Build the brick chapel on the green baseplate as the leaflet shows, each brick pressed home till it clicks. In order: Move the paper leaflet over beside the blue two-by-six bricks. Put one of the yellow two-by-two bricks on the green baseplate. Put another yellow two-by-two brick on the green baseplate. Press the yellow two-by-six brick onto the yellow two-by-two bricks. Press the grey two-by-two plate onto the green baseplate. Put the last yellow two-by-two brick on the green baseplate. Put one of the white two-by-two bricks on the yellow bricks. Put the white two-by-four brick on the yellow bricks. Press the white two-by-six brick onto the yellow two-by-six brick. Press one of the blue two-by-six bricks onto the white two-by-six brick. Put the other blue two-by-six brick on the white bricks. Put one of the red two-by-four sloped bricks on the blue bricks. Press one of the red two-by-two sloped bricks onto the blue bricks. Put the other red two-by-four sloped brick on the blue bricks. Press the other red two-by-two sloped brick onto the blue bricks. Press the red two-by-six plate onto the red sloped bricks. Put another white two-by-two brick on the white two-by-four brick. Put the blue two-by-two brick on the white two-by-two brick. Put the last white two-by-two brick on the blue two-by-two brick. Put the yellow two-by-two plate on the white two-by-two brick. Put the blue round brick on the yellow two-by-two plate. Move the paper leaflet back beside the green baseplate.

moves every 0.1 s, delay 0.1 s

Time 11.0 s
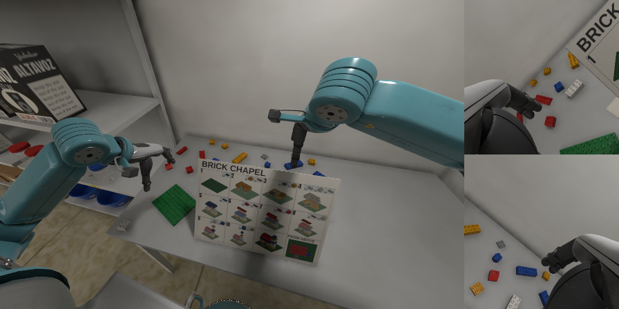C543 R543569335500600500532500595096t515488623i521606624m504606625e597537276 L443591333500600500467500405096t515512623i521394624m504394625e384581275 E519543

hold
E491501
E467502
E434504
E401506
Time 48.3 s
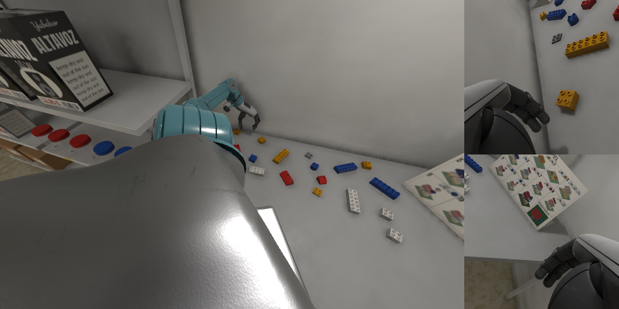C549 R612585182500600500587500549050t515514624i521580625m504579625e549539110 L519627416500600500400500502049t515485624i524421625m506421625e465571357 E578549

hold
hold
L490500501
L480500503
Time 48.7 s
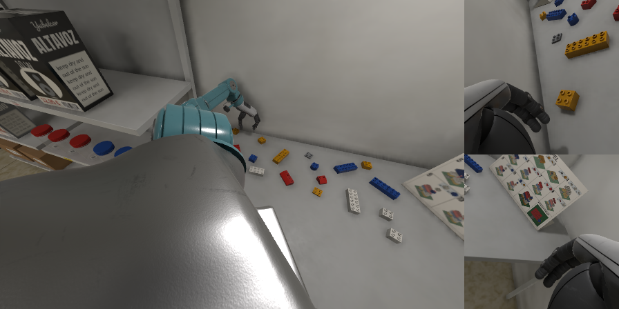C549 R612585182500600500587500549050t515514624i521580625m504579625e549539110 L519627416500600500400500502049t515485624i524421625m506421625e464571357 E578549

L468501504
L462500505
L465500505
L475500504
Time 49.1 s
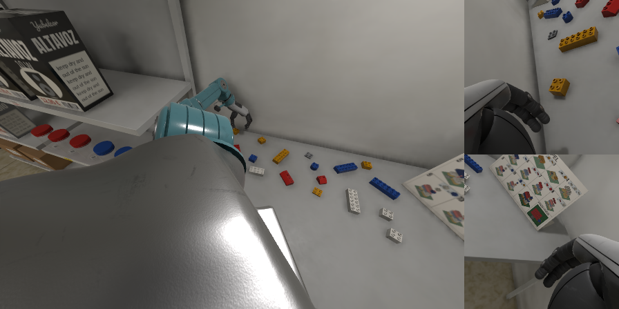C549 R612585182500600500587500549050t515514624i521580625m504579625e549539109 L507627418500600500400500501049t515485624i524421625m506421625e460571356 E578549

L487500502
hold
hold
L500500500
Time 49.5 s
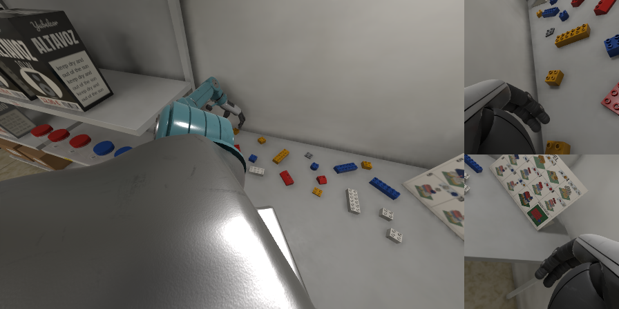C549 R612585182500600500587500549050t515514624i521580625m504579625e549539110 L500627419500600500400500502049t515485624i524421625m506421625e459570355 E578549

Li500499500
Lt516492501i501489500m500495501
Lt541473494i502468495m500479502
Lt552451478i503450483m500456497
Lt537435461i502453476m499439482
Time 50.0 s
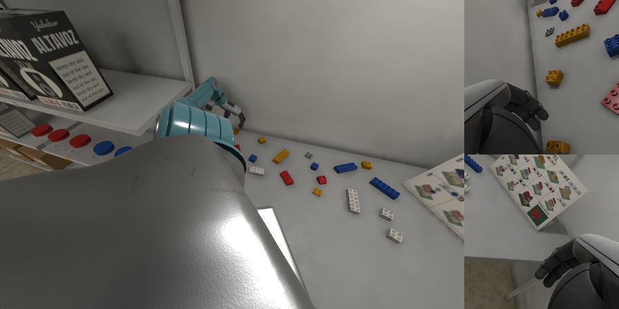C549 R612585182500600500587500549050t515514624i521580625m504579625e549539110 L500627419500600500400500502052t544471623i525400624m506408627e458570355 E578549

Lt501433454i500472482m498453480
Li500488490
Lt488481487i500493493m499490491
Lt494498501i501499499m500503502
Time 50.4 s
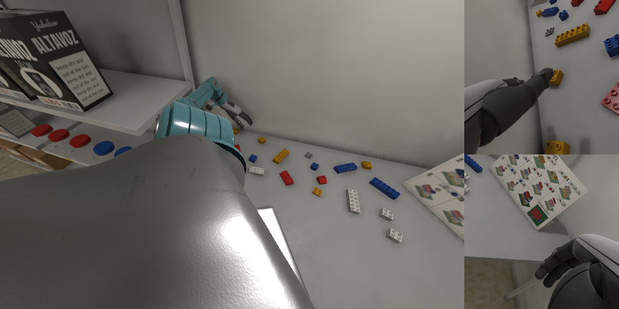C549 R612585182500600500587500549050t515514624i521580625m504579625e549539110 L500627419500600500400500502029t565402577i526362603m505354609e458570355 E578549

Lt496508510i502510509m500550520
Lt489515516i502519516m500598500
Lt480519516i502523516m501596458
Lt478515509m502557442
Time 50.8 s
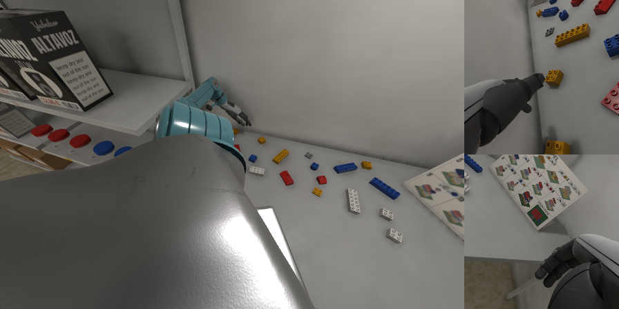C549 R612585182500600500587500549050t515514624i521580625m504579625e549539110 L500627419500600500400500501004t555405585i528369609m503404626e458570355 E578549

Lt484507502i501510505
Lt494504501i500507504
Lt499504502m500500493
Lt500503501m500499495
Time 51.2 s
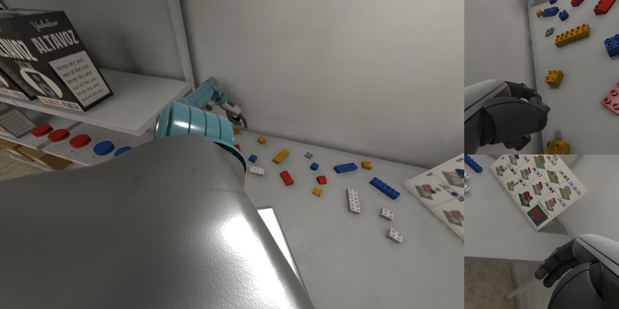C549 R612585182500600500587500549050t515514624i521580625m504579625e549539110 L500627419500600500400500502000t533419593i529387620m505460569e458570355 E578549

L500500498500498500500t500502500
L500500497500495500500e490501494
L499500494500490501500
L499498492500487501500
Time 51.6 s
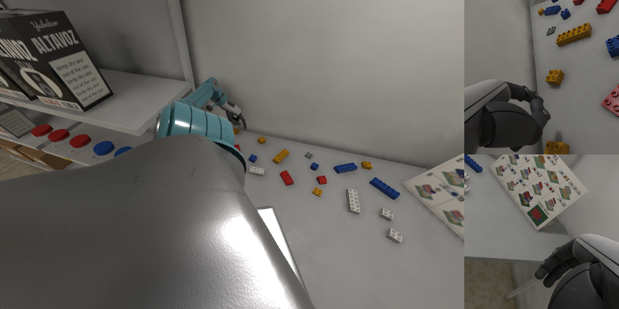C549 R612585182500600500587500549050t515514624i521580625m504579625e549539109 L500627418500600500400500498000t533422594i529390622m505460564e457571354 E578549

L499498490500484500500t499500500
L500498489500483500500
L499498488500482501500
L499498488500482501500
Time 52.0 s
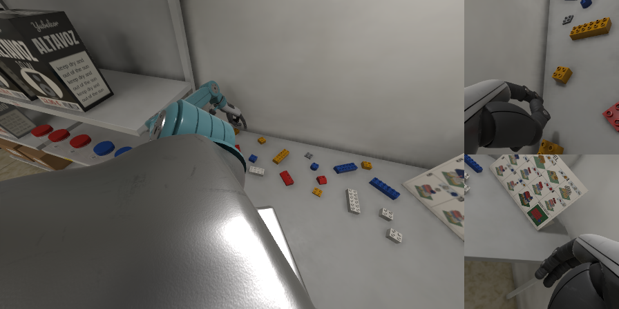C549 R612585182500600500587500549050t515514624i521580625m504579625e549539110 L500626414499600500403499476000t533422594i529390622m505460564e448574347 E578549

L499498489500481500500
L500498489500481500500
L500498488499482500500
L500498488499482500500
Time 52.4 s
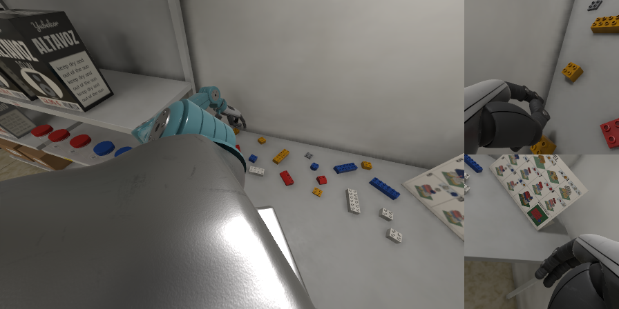C549 R612585182500600500587500549050t515514624i521580625m504579625e549539110 L500625409498600500413498451000t532422594i529390622m505460564e441576340 E578549

L499498489500482500500
L499498489500481501500
L499498489499481501500
L500498490499482500500
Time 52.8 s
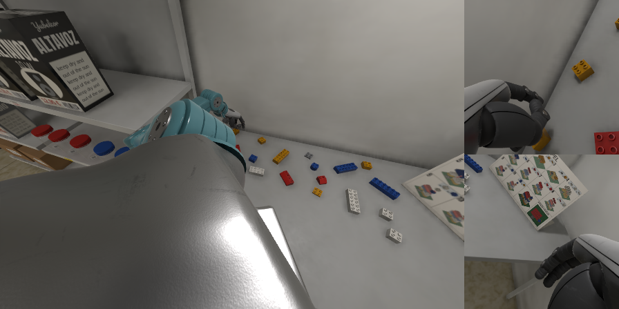C549 R612585182500600500587500549050t515514624i521580625m504579625e549539110 L499624404498600499429497429000t532422594i529390622m505460564e437579334 E578549

L500498493500482500500e500506493
L501498495500481500500
L501499498500481500500
L501499500499482500500
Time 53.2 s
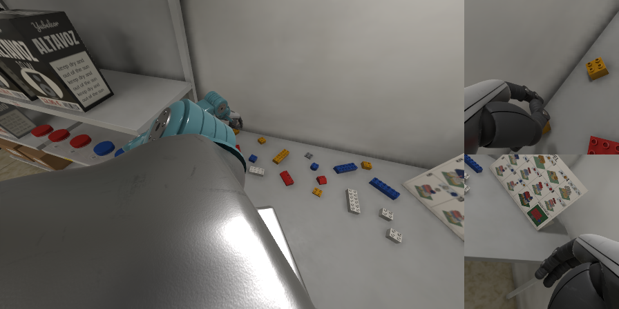C549 R612585182500600500587500549050t515514624i521580625m504579625e549540110 L499623401498600498451497413000t532422594i529390622m505460564e437582330 E578549

L501499503499482501500
L502499506499482501500
L503500509500482500500
L503500510500482500500
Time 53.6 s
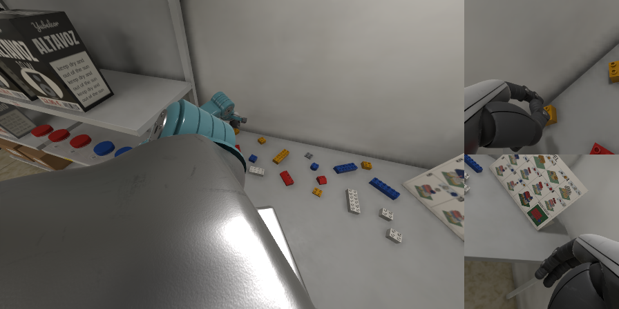C549 R612585182500600500587500549050t515514624i521580625m504579625e549540110 L500623402499600496476496403000t532422594i529390622m505460564e442586331 E578549

L502500510500484501500
L502500509500486501500
L502500506500490500500
L501500504500494500500
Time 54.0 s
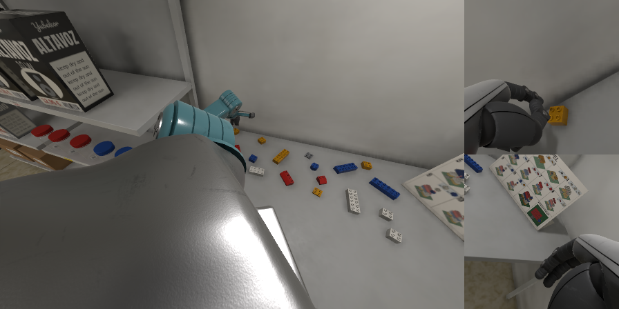C549 R612585182500600500587500549050t515514624i521580625m504579625e549540110 L501623406499600495500495400000t532422594i529390622m505460564e448588335 E578549

L500500502500497500500
hold
L500500500
hold
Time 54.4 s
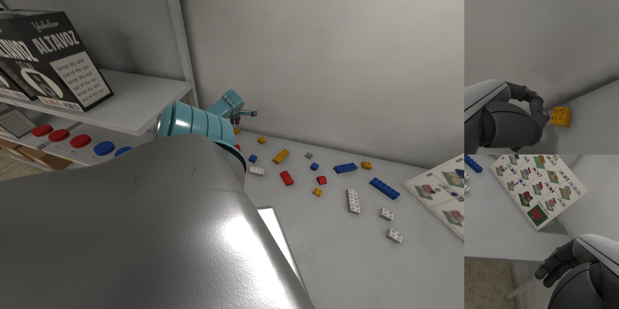C549 R612585182500600500587500549050t515514624i521580625m504579625e549540110 L501623407500600495506495400000t532422594i529390622m505460564e450588336 E578549

L500501500
L500509500
L500517501
L500523501e500504496
L500525500e500504496
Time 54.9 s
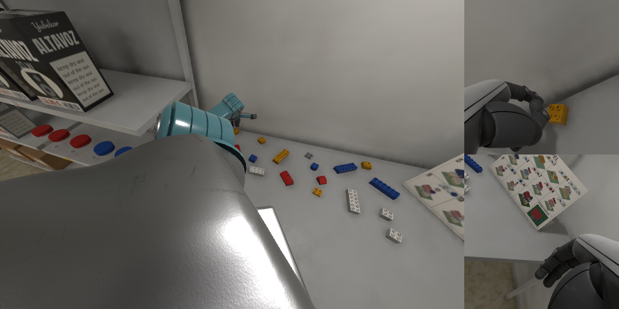C549 R612585182500600500587500549050t515514624i521580625m504579625e549539110 L501628408500600495506495400000t532422594i529390622m505460564e450589335 E578549

L500521499
L500514499
L500509500500500499500
L500507500
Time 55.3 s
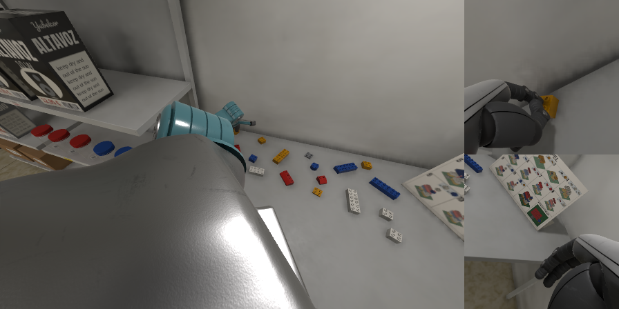C549 R612585182500600500587500549050t515514624i521580625m504579625e549539110 L501636407500600495506495400000t532422594i529390622m505460564e450591334 E578549

L501504499
L503502496
L507501491i500501500
L511501487
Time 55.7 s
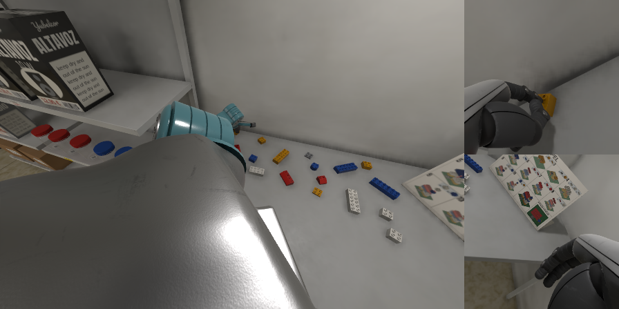C549 R612585182500600500587500549050t515514624i521580625m504579625e549539110 L502637407501600496506495400000t532422594i529388621m505460564e451591333 E578549

L513501484i500502500
L514501482
L515500482
L516500481
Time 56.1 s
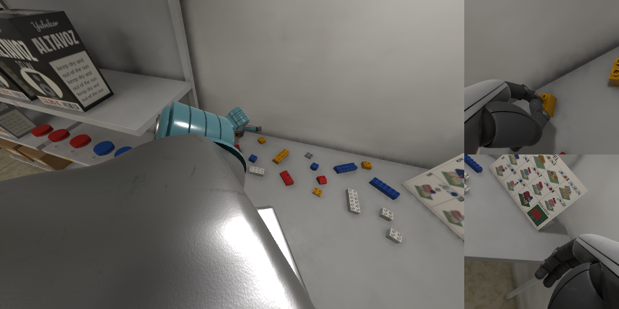C549 R612585182500600500587500549050t515514624i521580625m504579625e549539110 L508637400501600496506495400000t532422594i529389621m505460564e452593331 E578549

L515500482i500502501
L514500483
L509500489
L503499496
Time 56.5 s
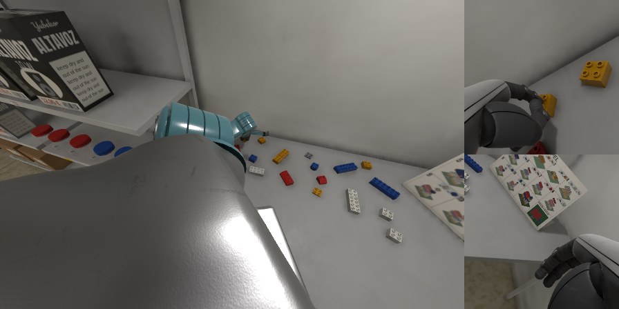C549 R612585182500600500587500549050t515514624i521580625m504579625e549539110 L514637392501600495506495400000t532422594i529390621m505460564e454596329 E578549

L500493500
L500485501e498494507
L500474501i500499500
L500469500
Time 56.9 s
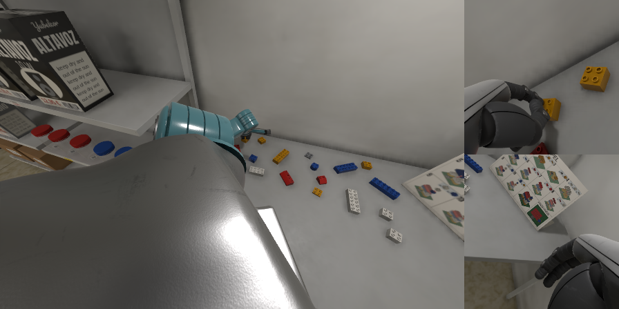C549 R612585182500600500587500549050t515514624i521580625m504579625e549540110 L514632392501600495506495400000t532422594i529391622m505460564e454595330 E578549

L500478500
hold
L500499500
hold
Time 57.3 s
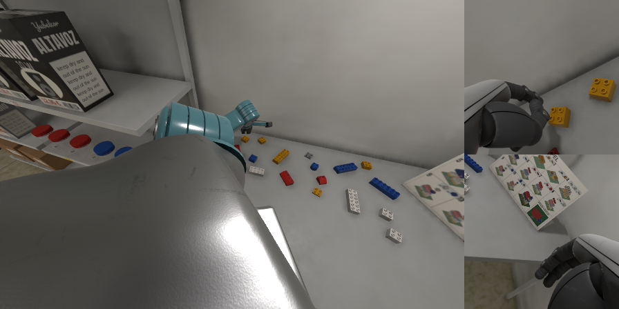C549 R612585182500600500587500549050t515514624i521580625m504579625e549539110 L514625392501600495506495400000t532422594i529390622m505460564e454594333 E578549

hold
Lt500507508i499501500m500501504
Lt497528524i498502501m500501522
Lt491557531i496503502m500474552
Lt487578521i496503502m501441555
Lt486558508i497503502m501442536
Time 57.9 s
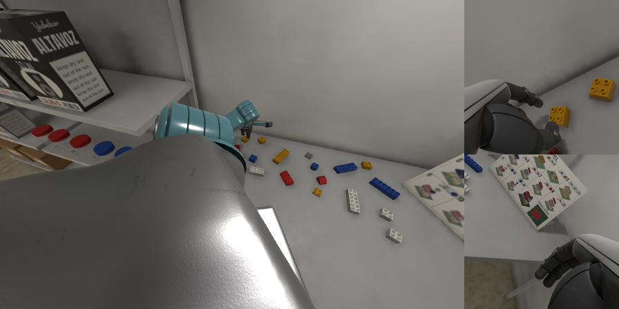C549 R612585182500600500587500549050t515514624i521580625m504579625e549540110 L514625392501600495506495400022t528459622i526392623m505452604e454594333 E578549

Lt490539497m501460510
Lm501480500
Lt498509498
hold
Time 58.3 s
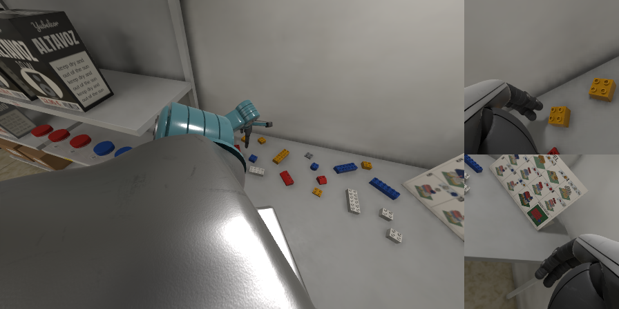C549 R612585182500600500587500549050t515514624i521580625m504579625e549540110 L514625392501600495506495400096t515511623i524394624m507395626e454594333 E578549

hold
L500495502500502500500t500493501i500503501m500503500
L501490504500505500500t500489501i500508501m500508500
L501490506500508500500t500488501i500511501m500512500
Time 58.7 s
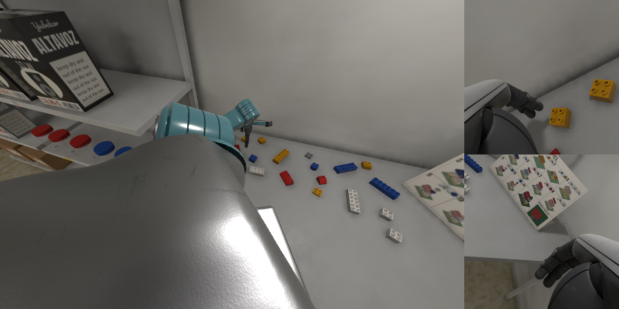C549 R612585182500600500587500549050t515514624i521580625m504579625e549539110 L514624392500600495504495400096t515508624i524396625m507395625e454593333 E578549

L501492508501512500500t500487500i500512500m500512500
L501495511501515500500t500488500i500510500m500512500
L501497512501517500500t500488500i500511500m500512500
L502499512501517500500t500493500i500511500m500512500
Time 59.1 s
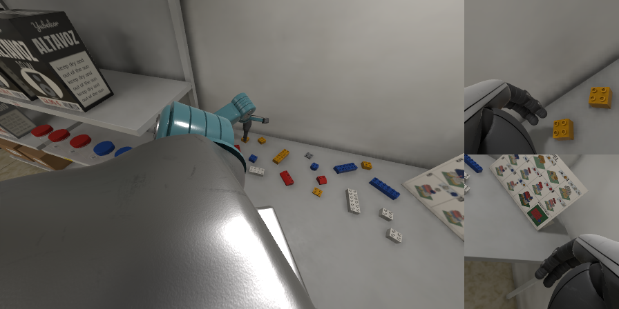C549 R612585182500600500587500549050t515514624i521580625m504579625e549540110 L515621397499600496482496402063t515491624i524413626m507413625e451589336 E578549

L502499512501517500500t500495500i500503500m500505500
L502500512501517499500i500504500m500504500
L501501512501518499500t500493499i500503499m500503499
L501502512501518499500t499500500i500502500m500502500
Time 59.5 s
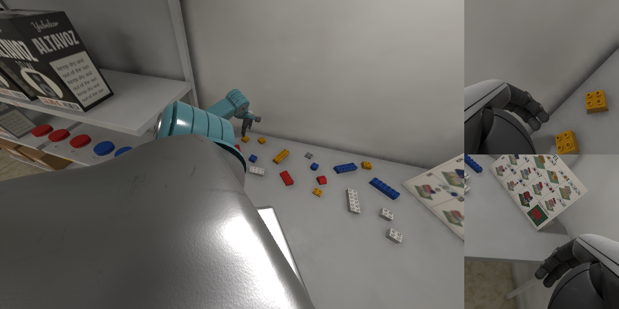C549 R612585182500600500587500549050t515514624i521580625m504579625e549539110 L515621401499600497461497408052t515486624i524419626m507419625e449587337 E578549

L501504512501517499500t500495500i500503500m500503500e495489507
L501507511501515499500t500502500i500500501m500500501
L501510509501513499500i500501500
L501514506501509499500i500499500m500499500
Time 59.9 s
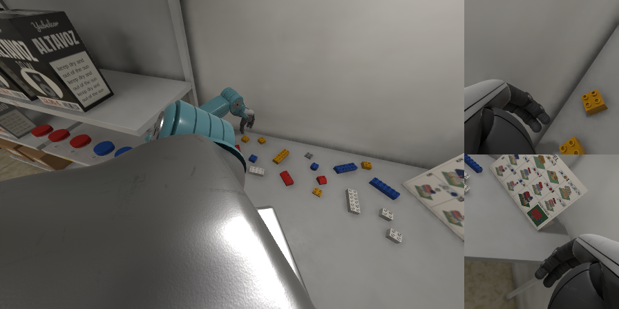C549 R612585182500600500587500549050t515514624i521580625m504579625e549539110 L516623406499600499440499420047t515484624i524421626m507422626e447582340 E578549

L501514503
L501509501500502500500
L500503500
hold
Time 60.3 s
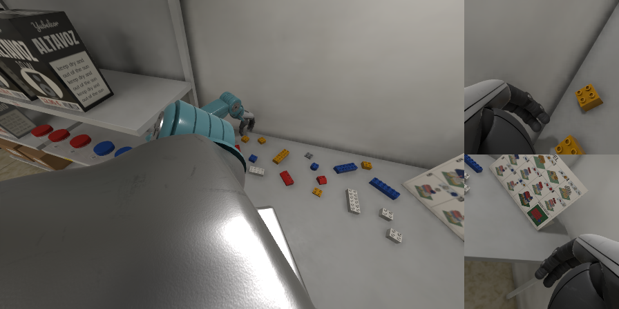C549 R612585182500600500587500549050t515514624i521580625m504579625e549539110 L516627408500600499435499424049t515485624i524421626m507421625e448583340 E578549

hold
L500505500
L500511500501499500500
L500517499
L500521499
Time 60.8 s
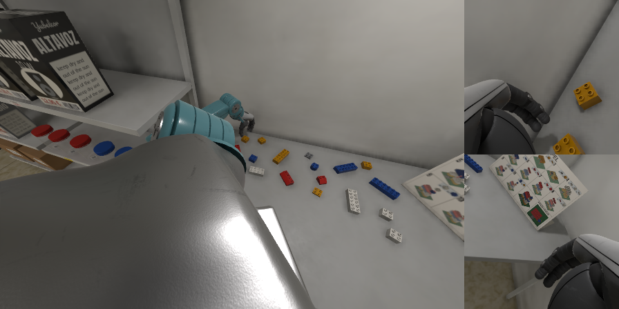C549 R612585182500600500587500549050t515514624i521580625m504579625e549540110 L516629408500600500435500424049t515485624i524421626m507421625e448583340 E578549

L500521500
L500517500
L500511500
L500506499
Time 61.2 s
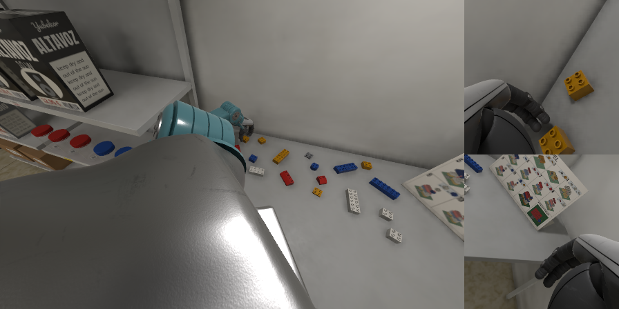C549 R612585182500600500587500549050t515514624i521580625m504579625e549539110 L516637408500600500435500424049t515485624i524421626m507421625e450586338 E578549

L500502500
hold
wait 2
Lt500494501i500506500m500506500
Lt500489501i500511500m500511500
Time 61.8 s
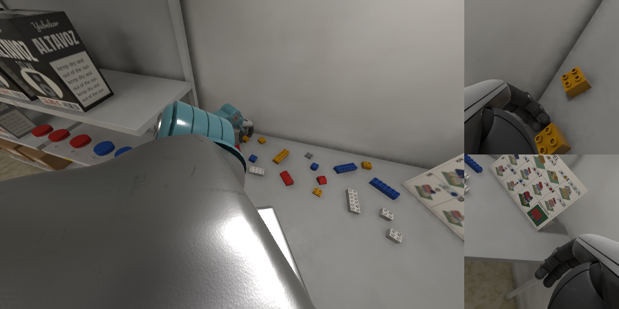C549 R612585182500600500587500549050t515514624i521580625m504579625e549540110 L516639408500600500435500424049t515485624i524421626m507421625e450586338 E578549

Lt500488500i500513500m500512500
Lt500495500i500505500m500505500
Lt501491498i500505499m500505499
Lt502478493i499510497m499510496
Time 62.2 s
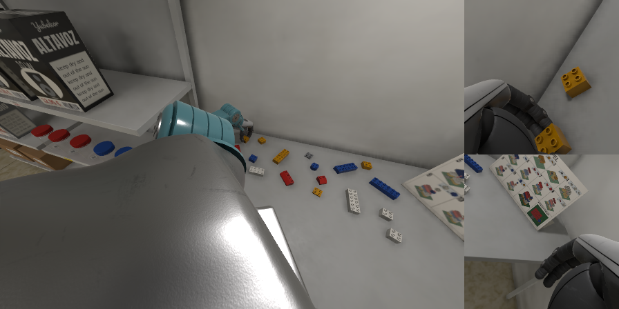C549 R612585182500600500587500549050t515514624i521580625m504579625e549540110 L516639408500600500435500424030t515476625i524431626m507431626e450586338 E578549

Lt503466487i498517494m499516493
Lt503467487i498518494m499516493
L500497500t503466487i497519494m499518493
L500490500t504466486
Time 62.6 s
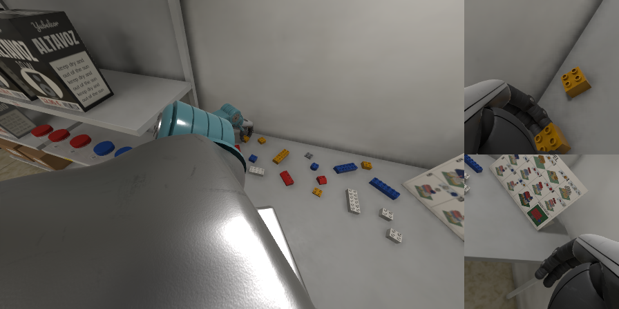C549 R612585182500600500587500549050t515514624i521580625m504579625e549540110 L516639408500600500435500424025t515473624i524433625m506432625e450586338 E578549

L500480500t504467486m499517493
L500470500t504468488i498517495m499515494
L500469500t503471489i499516495
L500476500t502473490m500514494
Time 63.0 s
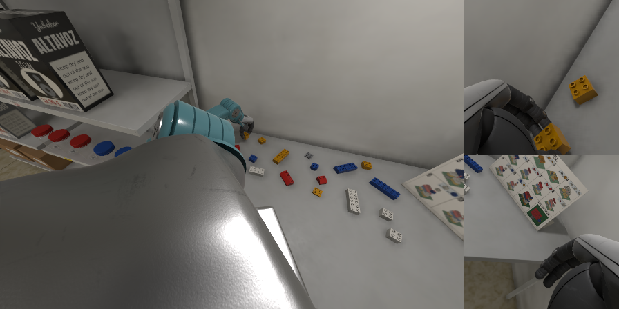C549 R612585182500600500587500549050t515514624i521580625m504579625e549540110 L516631408500600501435500424025t515473624i523433625m506433625e448584339 E578549

L500486500t502474491i499514496m500513495
Lt502476492m500512496
L500498500i498513496
Lt502477493i498512497m500511496
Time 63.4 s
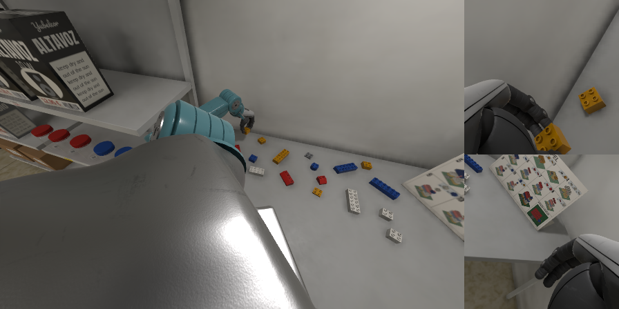C549 R612585182500600500587500549050t515514624i521580625m504579625e549540110 L516624408500600500435500424026t515474624i524433625m506433625e447582340 E578549

Lt502478493
B502498502
B506493507
Lt502477492i499513496m499512495 B513487513
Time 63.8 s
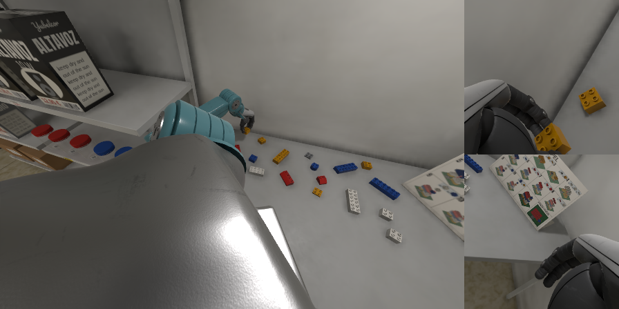C549 R612585182500600500587500549050t515514624i521580625m504579625e551539109 L516624407500600500435500424026t515473624i523433626m507433625e448582340 E578549

B521480520
Lt502475492i499514496 B527473527
Lt502472491i498514496m499513495 B533468532
Lt503470489i498515495m499514494 B538464537
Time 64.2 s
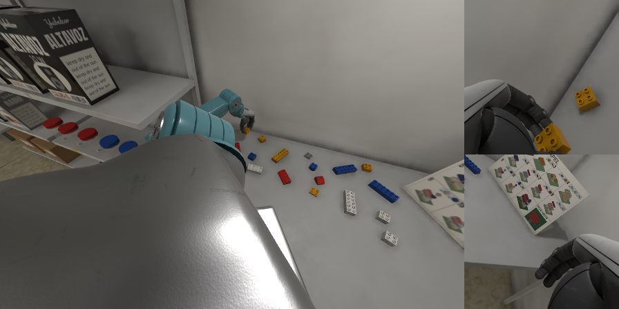C549 R612585182500600500587500549050t515514624i521580625m504579625e549539109 L516624407500600500435500424026t515474624i524433625m507433625e448582340 E578549

Lt503471489 B542460541
Lt503472490 B546457545
B548455547
B549454548
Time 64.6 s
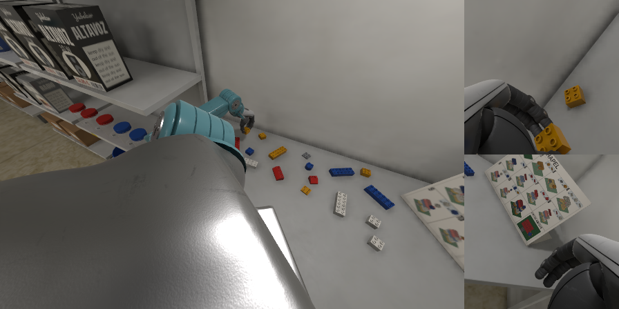C549 R612585182500600500587500549050t515514624i521580625m504579625e555540109 L516624408500600500435500424025t515474624i524433625m506433625e449582338 E578549

B549454548
Li498514496m499513495 B548455547
B546457545
Lt503473491 B543460542
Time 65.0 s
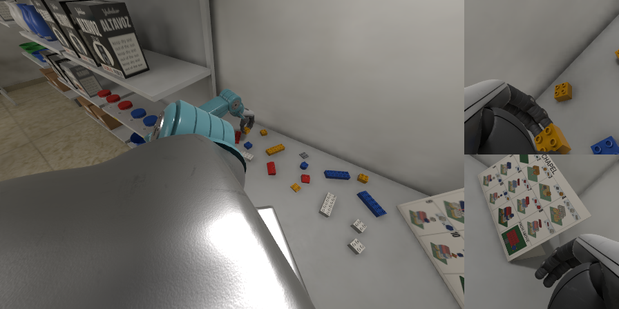C549 R612585182500600500587500549050t515514624i521580625m504579625e549540110 L516624408500600500435500424025t515474624i524433625m506433625e447582341 E578549

B539463538
B533468533
B527473527
B521479521
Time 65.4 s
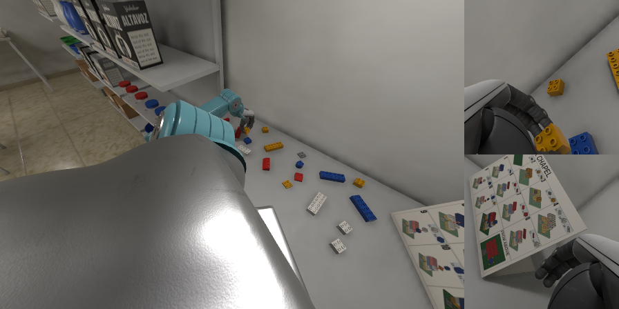C549 R612585182500600500587500549050t515514624i521580625m504579625e549539110 L516624408500600500435500424025t515474624i524433625m506433625e447582341 E578549

B515486515
Lt502474491i498513496m500512495 B508493508
hold
hold
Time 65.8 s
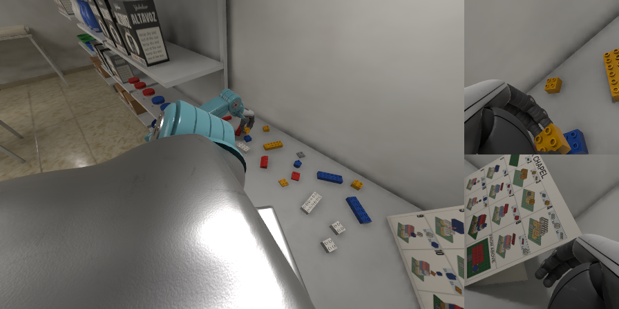C549 R612585182500600500587500549050t515514624i521580625m504579625e549539110 L516624408500600501435500424026t515474624i524433625m506433625e447582341 E578549

hold
hold
hold
hold
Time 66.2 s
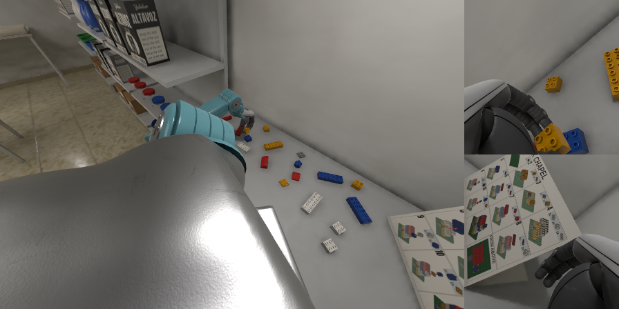C549 R612585182500600500587500549050t515514624i521580625m504579625e549540110 L516624407500600500435500424026t515474624i524433625m506433625e447582340 E578549

L493500498500502500500
L484500495500504500500
L474500492500506500500
L465500490500508500500
